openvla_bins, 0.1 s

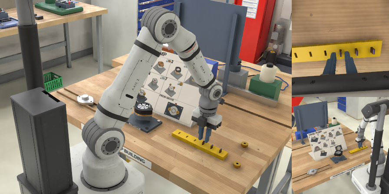R 238 169 1357, -3 88 47, 77 33 -55, 19. Base. Camera 1675, 3 -88 -47

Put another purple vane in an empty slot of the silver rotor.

128 129 128 128 128 128 44 128 128 128
